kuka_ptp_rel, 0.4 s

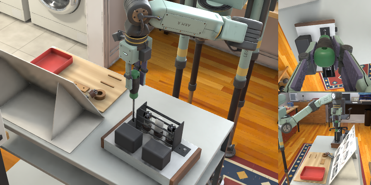R joints -39 117 74 83 64 108 54, 727 -77 224, 0 0 -100, -96 28 0, 31. Torso joints 608. Base. Camera 1631 356 1037, -69 -32 -65, -45 89 4

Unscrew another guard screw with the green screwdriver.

PTP_REL {A1 -0.39, A2 1.73, A3 1.79, A4 -0.46, A5 -1.59, A6 -1.49, A7 -49.59}
GRIP(18.8)
